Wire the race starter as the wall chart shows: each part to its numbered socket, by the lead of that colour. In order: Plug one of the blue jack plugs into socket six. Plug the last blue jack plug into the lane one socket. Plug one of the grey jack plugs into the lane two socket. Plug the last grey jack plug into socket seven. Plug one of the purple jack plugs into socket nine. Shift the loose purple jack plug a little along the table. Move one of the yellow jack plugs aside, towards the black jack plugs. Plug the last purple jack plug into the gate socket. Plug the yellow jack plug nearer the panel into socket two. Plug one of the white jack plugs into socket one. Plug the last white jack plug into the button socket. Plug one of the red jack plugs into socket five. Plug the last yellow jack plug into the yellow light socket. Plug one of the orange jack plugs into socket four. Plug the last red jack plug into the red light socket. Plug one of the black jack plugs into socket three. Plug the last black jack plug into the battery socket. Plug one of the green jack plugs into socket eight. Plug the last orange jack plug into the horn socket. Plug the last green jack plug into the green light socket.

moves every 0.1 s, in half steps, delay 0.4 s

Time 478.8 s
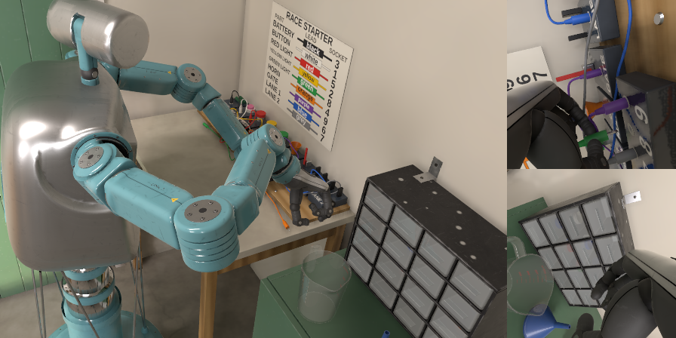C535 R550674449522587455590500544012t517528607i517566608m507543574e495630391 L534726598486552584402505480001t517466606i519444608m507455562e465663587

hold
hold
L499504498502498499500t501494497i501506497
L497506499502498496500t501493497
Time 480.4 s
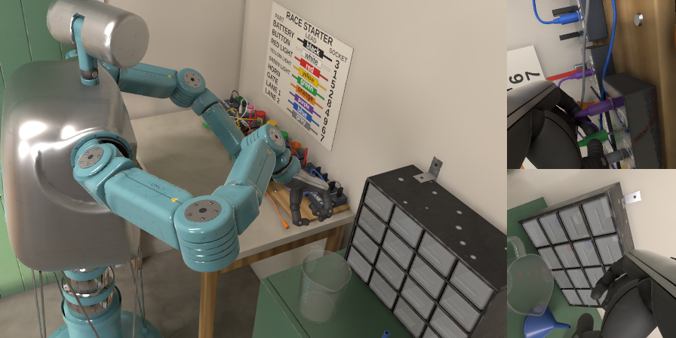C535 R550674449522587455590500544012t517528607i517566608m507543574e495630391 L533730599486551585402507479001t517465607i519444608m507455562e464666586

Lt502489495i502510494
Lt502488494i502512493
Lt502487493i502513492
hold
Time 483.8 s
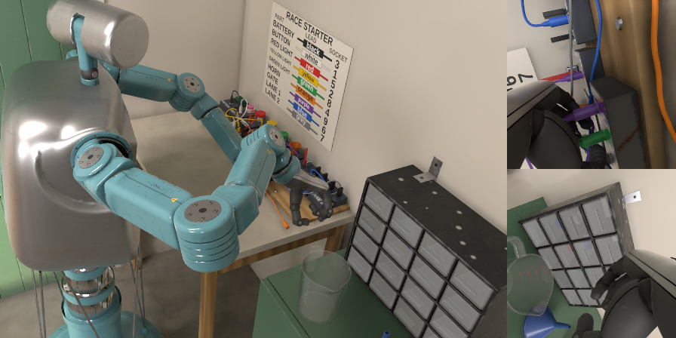C535 R550674449522587455590500544012t517528607i517566608m507543574e495630391 L533734599486551585402507480013t517472606i517432607m506457574e464669584

L504448476i500502500
L504434483i500502499
L502436482483498496500i500502499
L501448473460496493500t500502500i500499499e492454539
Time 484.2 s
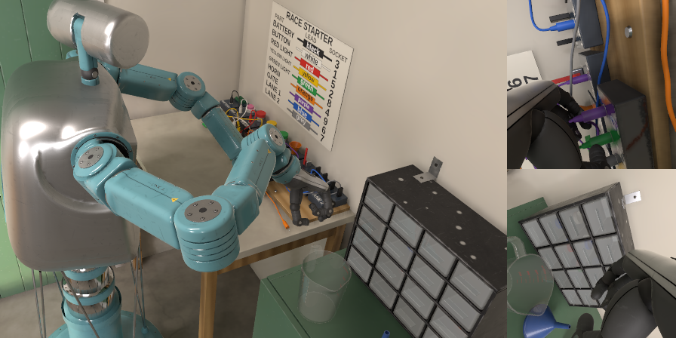C535 R550674449522587455590500544012t517528607i517566608m507543574e495630391 L533731596486551585402507480013t517472606i517432608m506457574e465668584

L503462460444494491500t499508501i499493500e486462540
L504476447437494488500t498510501i498488501e482482538
L504490440434494486500t498511503i498489503e478500536
L506500439434496486500t499508502e477512531
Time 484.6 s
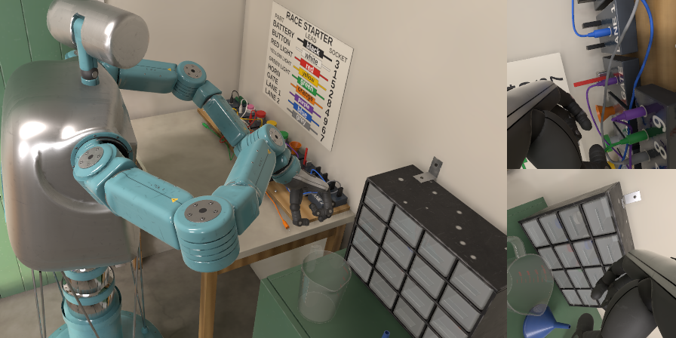C535 R550674449522587455590500544012t517528607i517566608m507543574e495630391 L534719591487559580403507478012t517472606i517433608m506457574e465661587

L505508437432496484500e475520531
L504514433434496483500
L505522430434496483500
L504530428433496482500
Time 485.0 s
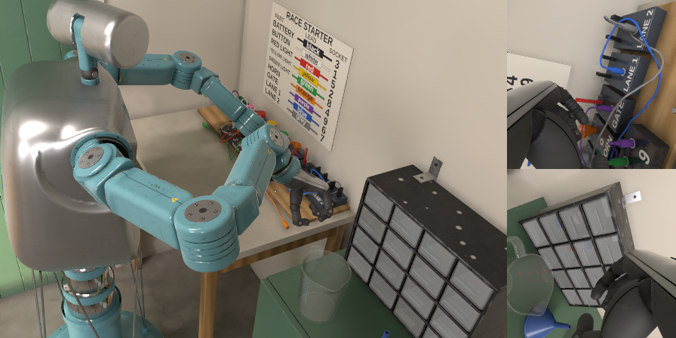C535 R550674449522587455590500544012t517528607i517566608m507543574e495630391 L535715578491590543404504472030t515484608i516421610m506457574e462656596

L504540428434496479500
L504554426435496478500e465572501
L506570429445498481500
L508582435459498484500
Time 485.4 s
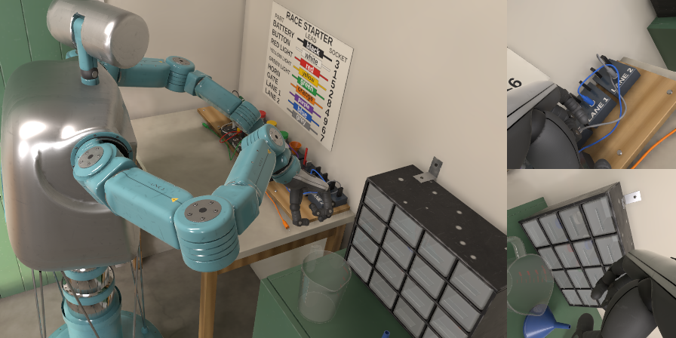C535 R550674449522587455590500544012t517528607i517566608m507543574e495630391 L537719561503600495405501468033t515487609i515420610m506457574e456662601

L504574452475498490500
L504552473
L502530489
hold
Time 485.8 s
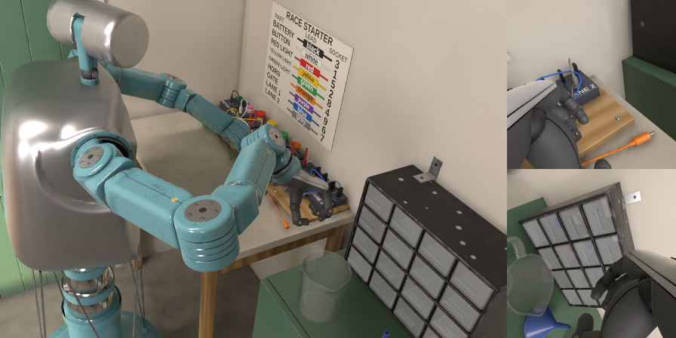C535 R550674449522587455590500544012t517528607i517566608m507543574e495630391 L539731544517587454406500465033t515487609i515420610m506457574e449677601

hold
hold
L503502493
L506502487499500498500
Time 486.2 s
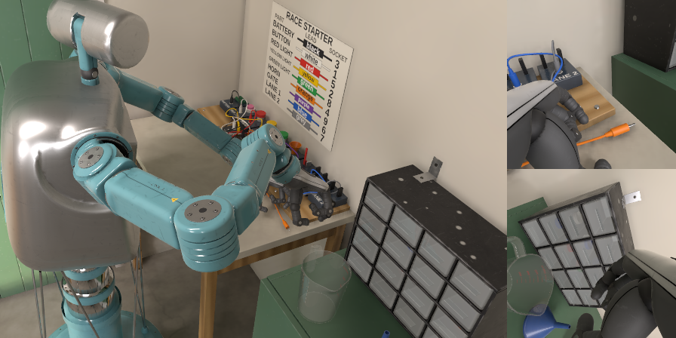C535 R550674449522587455590500544012t517528607i517566608m507543574e495630391 L539740538520583448407500464033t515487609i515420610m506457574e447686595

L509502477
L510504472496500498500
L512508471
L511514473497498499500
L509520480497498499500
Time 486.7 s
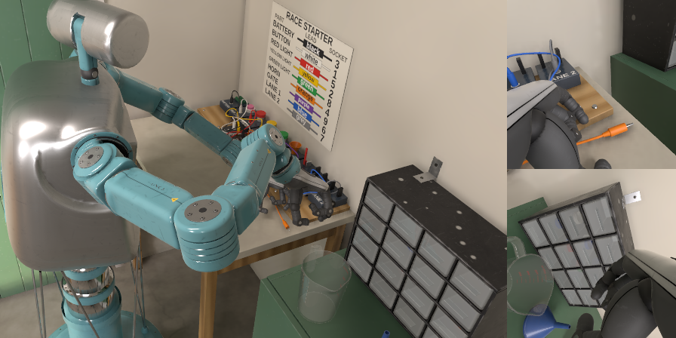C535 R550674449522587455590500544012t517528607i517566608m507543574e495630391 L540741537520583447407500464033t515487609i515420610m506457574e448687594

L504522488e506504484
L503518493e505502490
L501512497
L493508497
